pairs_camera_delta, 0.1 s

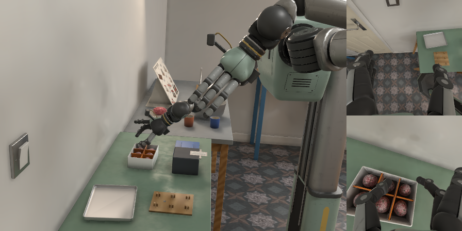R -152 106 1814, -79 56 25, -14 -57 81, 55, tips 0 -37 145, 23 102 129, 0 35 146, -23 102 129. L 76 -37 969, -64 72 27, 19 -19 96, 126, tips 0 76 145, 23 -74 147, 0 -74 147, -23 -74 147. Base. Camera 754, 5 -95 -31

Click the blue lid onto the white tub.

R: position x=+0 y=+1 z=-2 rotation rx=-0.1 ry=+0.0 rz=+0.0 grip=+1 thumb thumb_x=+0 thumb_y=-1 thumb_z=+0 index index_x=+0 index_y=+0 index_z=+0 middle middle_x=+0 middle_y=+0 middle_z=+0 ring ring_x=+0 ring_y=-1 ring_z=+1 | L: position x=+0 y=+0 z=+0 | base forward=+0 left=+0 turn_left=+0.0
